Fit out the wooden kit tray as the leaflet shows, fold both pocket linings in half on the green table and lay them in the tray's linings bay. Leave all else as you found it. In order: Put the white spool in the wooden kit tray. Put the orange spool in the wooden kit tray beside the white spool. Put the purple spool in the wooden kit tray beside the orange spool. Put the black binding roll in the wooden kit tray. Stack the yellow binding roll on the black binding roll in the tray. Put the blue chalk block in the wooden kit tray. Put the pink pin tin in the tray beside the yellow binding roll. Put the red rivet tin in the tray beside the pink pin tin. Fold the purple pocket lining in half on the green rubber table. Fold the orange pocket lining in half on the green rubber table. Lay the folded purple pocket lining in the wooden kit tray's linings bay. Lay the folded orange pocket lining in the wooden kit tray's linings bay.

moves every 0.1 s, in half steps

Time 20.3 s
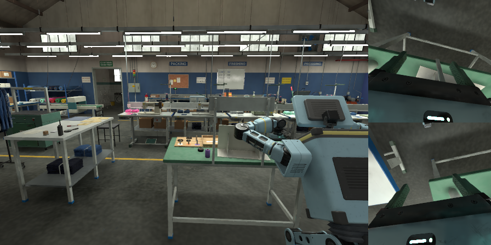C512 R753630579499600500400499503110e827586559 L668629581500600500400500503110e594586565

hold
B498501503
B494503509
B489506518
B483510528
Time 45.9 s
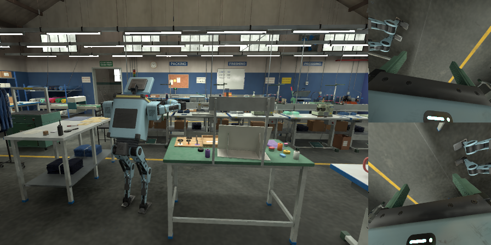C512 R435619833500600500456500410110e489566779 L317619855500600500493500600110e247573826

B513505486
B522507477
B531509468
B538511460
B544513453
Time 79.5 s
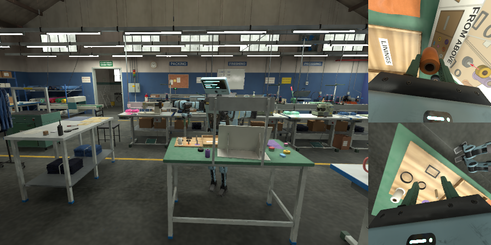C512 R502619760500600501573500569055e469566834 L586624675500600500485500401043e654575695

B513470424
B513472429
L503500500499500501500 B512473433
B511476441
B510480449
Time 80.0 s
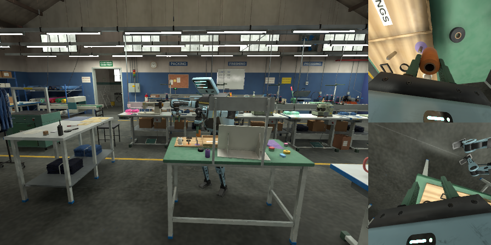C512 R472619796500600501589500546055e460566874 L530624692500600500459500409043e603575692

B508483457
L503500497 B506487466
B504491477
B502496488
hold
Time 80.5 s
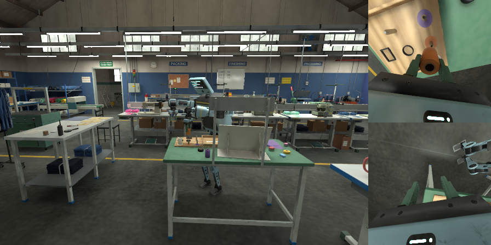C512 R462619816500600500594500534055e459566892 L505624706500600499447499415043e581575694

hold
hold
hold
hold
L500508500
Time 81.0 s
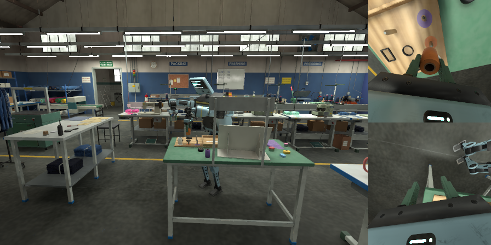C512 R462619816500600501594500534055e460566892 L506624705499600500447499415043e581575694

L501518499501500499500
L501534499
L499542499
L500538500
L500524500
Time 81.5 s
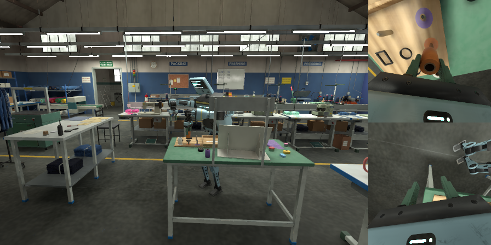C512 R462619816500600501594500534055e460566892 L506632705500600500447500415043e581579694

L501512499
hold
L500500500
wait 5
L501500499
hold
hold
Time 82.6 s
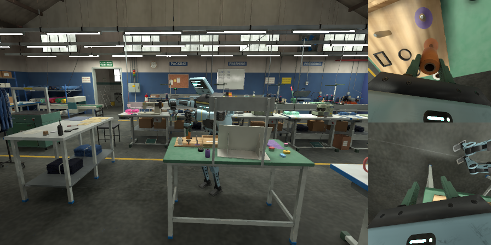C512 R462619816500600501594500534055e460566892 L506634705500600500447500415043e582580694

hold
L506500494
L510504490
L508510491500502500500
L506516494
L503520497
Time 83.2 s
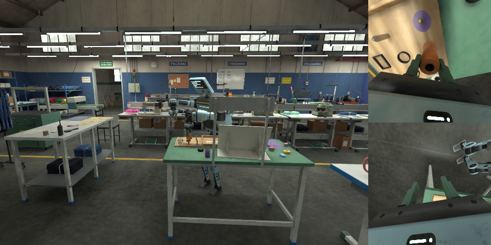C512 R462619816500600501594500534055e460566892 L508636703500600500447500415043e583581694

L501524499
L500532500
L501540499
L501536499
L503530500
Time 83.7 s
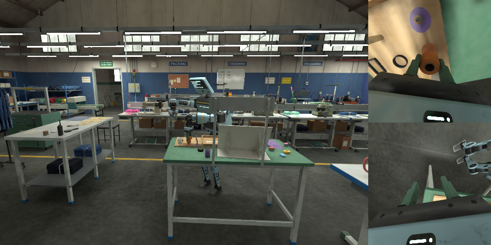C512 R462619816500600501594500534055e460566892 L507644703500600500447500415043e583585694

L503522497e499502501
L503516497
L504508498
L503506500
hold
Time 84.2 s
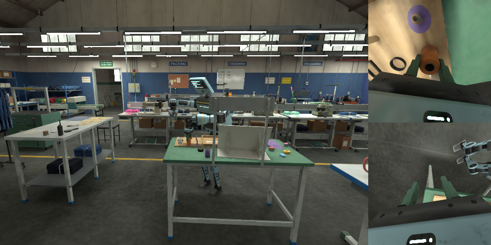C512 R462619816500600501594500534055e460566892 L507647703499600500447500415043e583586695

hold
L504500498499500499513
hold
hold
hold
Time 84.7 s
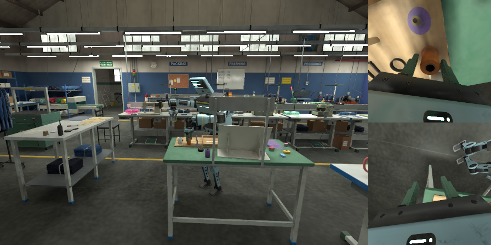C512 R462619816500600501594500534055e460566892 L508648703500600500447500415056e583586694

L499498501
L500488500
L501476496
L508462483
L515454467500500500514
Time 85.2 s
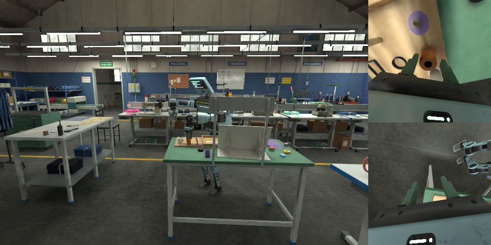C512 R462619816500600501594500534055e460566892 L509641700500600499447500415056e584584694

L528458441496506496500
L539472418493512490500
L546484408490514488500
L546494406490514488500e524484492
L547498404490514490500e524484492
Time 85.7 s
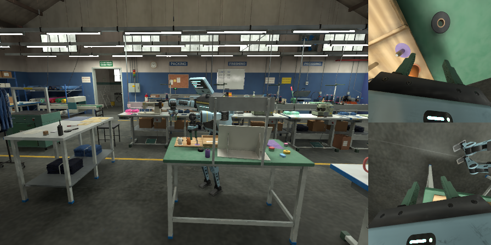C512 R462619816500600501594500534055e460566892 L520636678508599492437499422070e591579691

L547500404491512492500
L546498406491512492500
L546500406491512489500
L547498404490512490500
L547500404490512490500
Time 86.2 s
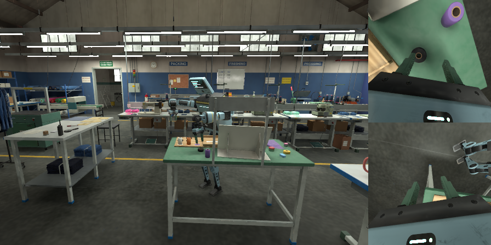C512 R462619816500600501594500534055e460566892 L533636652515597483429499430070e595578690

L547500404490512490500
L545500407490512490500e492492500
L540498414491512492500
L532496426493510493500
L524498446494508494500
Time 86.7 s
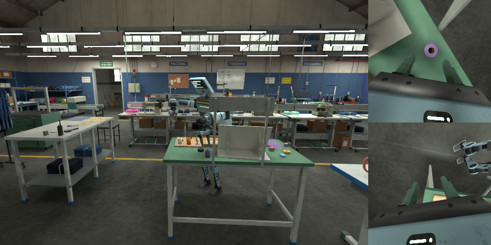C512 R462619816500600501594500534055e460566892 L543635629520595475422500437070e593577691

L516500469496506496500
L507500487
L501500496
hold
hold
hold
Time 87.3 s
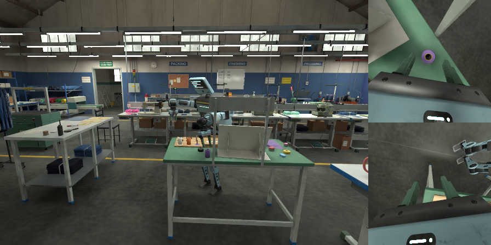C512 R462619816500600501594500534055e460566892 L545635626521594473421500439070e591577691

L501512499
L504524496500498500500
L504536493
L505542491
L504544496
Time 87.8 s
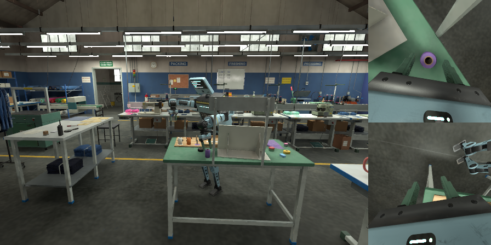C512 R462619816500600501594500534055e460566892 L546644625521594473421500438070e590581692

L501542499
L500534500
L500526500
L500514500
hold
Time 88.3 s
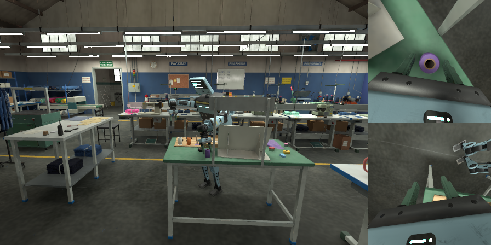C512 R462619816500600501594500534055e460566892 L546651625521594473421500438070e588585693

hold
L500498500500500500470
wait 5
L500500500500500500496
hold
hold
hold
hold
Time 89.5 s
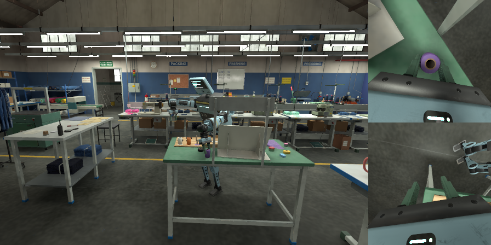C512 R462619816500600501594500534055e460566892 L546650625521594473421500438042e588585693

L500490500
L500474500
L499452507
L496436518e529462489
L491432541500508500500
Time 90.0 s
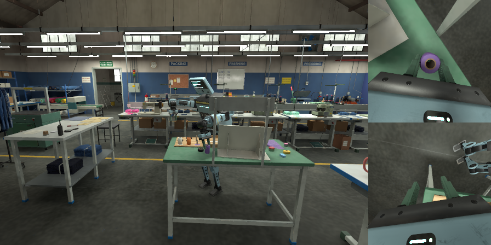C512 R462619816500600501594500534055e460566892 L545639627521594472421500439042e592580691

L487444563500516500500
L481462581500524500500
L478480592501528499500
L477492600503530500500
L475498601503528500500e524492498
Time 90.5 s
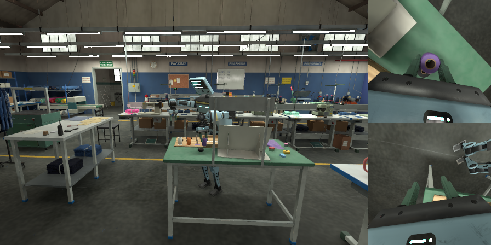C512 R462619816500600501594500534055e460567892 L541632648515594468410500457042e606575688

L475502601501526499500
L475502601500526500500
L476504604501528501500
L475500601503528500500
L475500601501528499500e479496502
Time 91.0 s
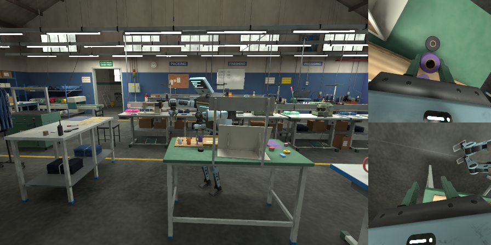C512 R462619816500600501594500534055e460566892 L534632678506594466401500484042e607575688

L475500601500526500500e476494502
L478500592501524501500
L482502580503520500500
L487502557501514499500
L491500536500510500500
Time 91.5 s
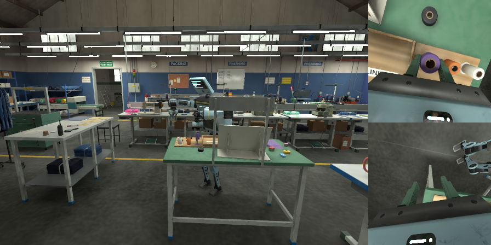C512 R462619816500600501594500534055e460566892 L529632699499594466400500502042e600575689

L496500516
hold
hold
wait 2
L500506503
L500514503
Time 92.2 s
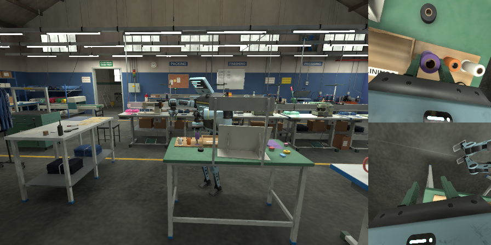C512 R462619816500600501594500534055e460566892 L529633700499594466400500503042e600575689

L500522503
L501526501
L500534500
L500538500
L500538500
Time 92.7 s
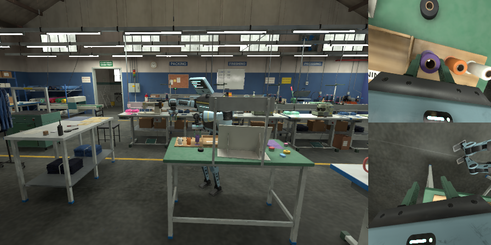C512 R462619816500600501594500534055e460566892 L529640701499594466400500503042e599579689

L500532500
L500526500
L500518500
L500510500
hold
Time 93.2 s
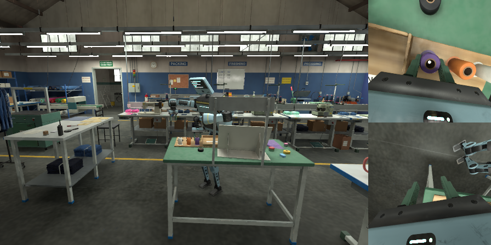C512 R462619816500600501594500534055e460566892 L529647701499594466400500503042e599582690

hold
hold
L500500500501500499513
hold
hold
hold
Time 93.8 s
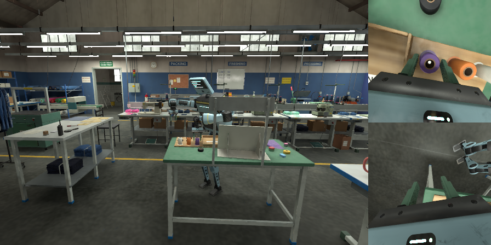C512 R462619816500600501594500534055e460566892 L529647701499594466400500503055e599582690

L500492500e501490499
L501482499e503484497
L501470490
L504464476
L502464466501496501527
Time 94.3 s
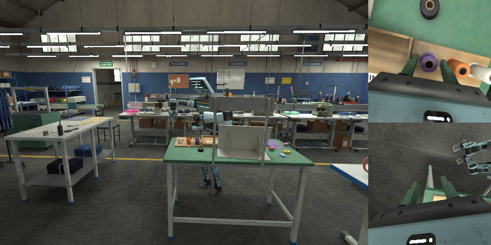C512 R462619816500600501594500534055e459567892 L529641698499594466400500503055e600578689

L503478467506488503500
L505486463513474504500
L506490448519460507500
L510494429523452508500
L511498413527448509500
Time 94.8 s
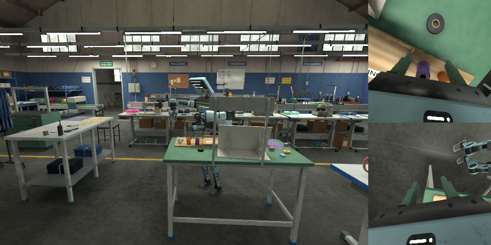C512 R462619816500600501594500534055e459567892 L531637685502598479403497475082e605577688

L509500409526448508500
L509502415523452508500e500500500
L507500435519464507500
L506498453511476505500
L502500474506488503500
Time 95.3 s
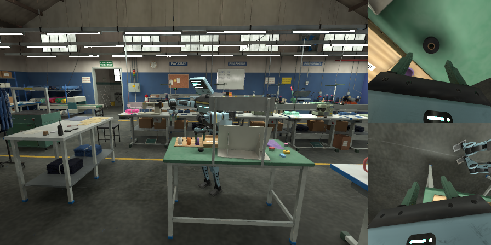C512 R462619816500600501594500534055e460566892 L533637665500600500420500440082e606578688

hold
hold
L500502500499500499500
hold
L500500500
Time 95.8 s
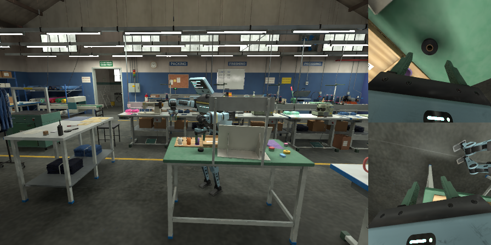C512 R462619816500600501594500534055e460566892 L533637664500600500421500439082e605578688

hold
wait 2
L501510499
L501524499
L504546496500498500500
L506560494
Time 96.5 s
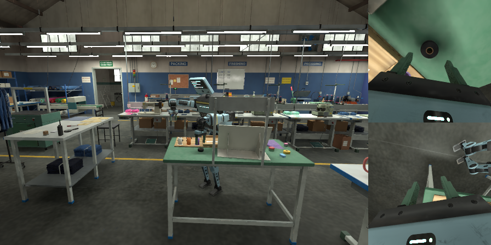C512 R462619816500600501594500534055e460566892 L534644663500600500421500438082e605580689

L506560494
L503552497
L501546499
L500540500e494510503
L500532500
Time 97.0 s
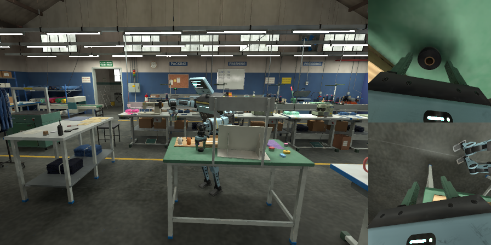C512 R462619816500600501594500534055e460566892 L534657663500600500421500438082e604586689

L500524500
L501516501
L500504500
hold
L500498500500500500471
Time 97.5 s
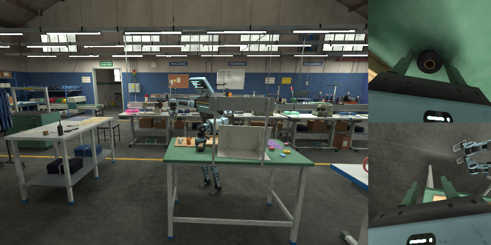C512 R462619816500600501594500534055e460566892 L534660663500600500421500438082e604587690

L500500500
hold
hold
L500500500500500500497
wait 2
L500486500
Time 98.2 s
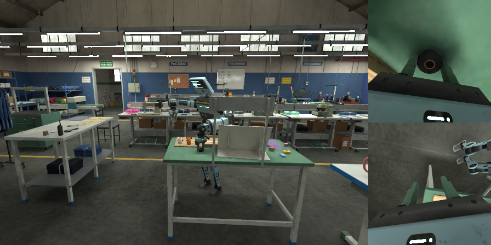C512 R462619816500600501594500534055e460566892 L534660663500600500421500438055e604587690

L500468500
L500440503
L499420507
L498418517
L498432528e510468496
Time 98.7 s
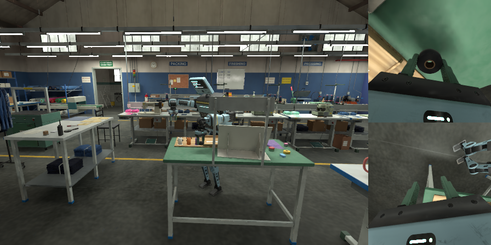C512 R462619816500600501594500534055e460566892 L534642666500600500421500438055e606581689

L498452531500510500500
L498468531500524500500
L497476547500542500500
L494478564500556500500
L495484581501564499500
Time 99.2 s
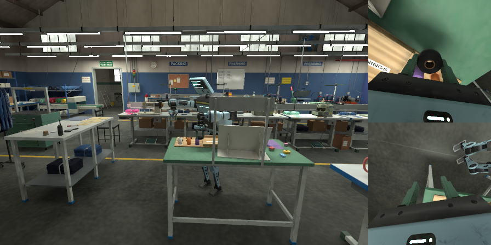C512 R462619816500600501594500534055e460567892 L533634679500600500405499469055e609577688

L494492594501566499500
L492498601500566500500
L492500601500566500500e489496500
L492500601500566500500e479494502
L492500601501566499500e473498502
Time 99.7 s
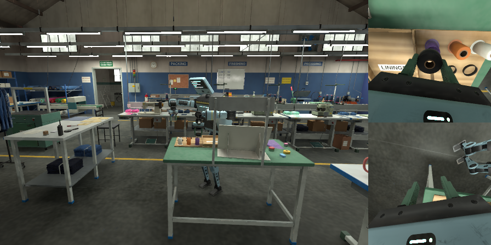C512 R462619816500600501594500534055e460566892 L532633703500600499403500525055e607577688

L492502598501566499500e466502504
L494504591501564499500e463504504
L496504574500558500500e468502505
L497506558500550500500
L497508547501534501500
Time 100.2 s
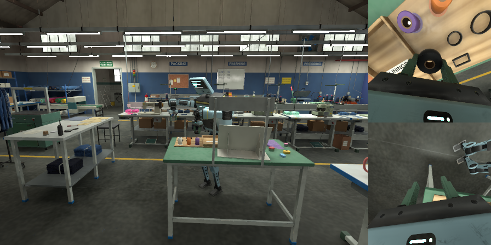C512 R462619816500600501594500534055e460566892 L530634726500600499434500576055e598577690

L498514540503518500500
L498518528
L499520518
L499514510500500500500
hold
